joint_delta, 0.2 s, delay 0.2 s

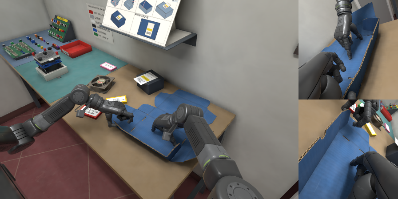R joints 78 25 -85 73 101 -54 -50, 542 -28 12, 7 1 -100, 6 100 2, 73, tips 14 -15 122, 14 103 125, 6 44 74, -10 40 66, -22 39 60. L joints 26 33 -19 111 64 -68 -18, 468 132 41, 10 -27 -96, -62 73 -28, 30, tips 16 -16 107, 16 -78 108, 6 -43 75, -10 -41 66, -22 -39 59. Torso joints 251. Base. Camera 121 -313 643, 59 49 -64, 62 -79 -3

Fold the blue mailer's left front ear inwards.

R488495493488496502491487t501505502i502505498m500500500r500500500l500500500 L642441433354618424344500t499500500i501500500m500500500r500500500l500500500 T499 B500500500
